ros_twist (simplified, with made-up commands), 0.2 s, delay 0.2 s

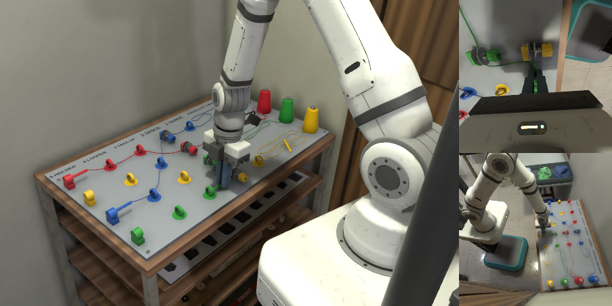R 469 76 20, -2 9 -100, -96 -26 0, 6. Base. Camera -237 520 649, 70 -46 -55, -53 -85 2

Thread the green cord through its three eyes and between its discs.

twist: {linear: {x: -0.017, y: 0.067, z: -0.007}, angular: {x: 0.00, y: 0.00, z: 0.00}}
gripper: {position: 0.000}
cmd_vel: {linear: {x: 0.000, y: 0.000}, angular: {z: 0.00}}
